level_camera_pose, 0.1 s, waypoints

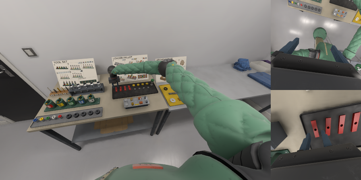R -212 685 726, 1 100 -1, 97 0 24, 36. L -317 -129 224, 0 100 0, 98 0 17, 110. Base. Head -10 45. Camera 740, 0 71 70, 100 0 0
R447671432501600499597500524036 L421468306500600500598500517110 B500500500 E500500

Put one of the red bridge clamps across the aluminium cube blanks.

R447671432500600500597500524036 E499499
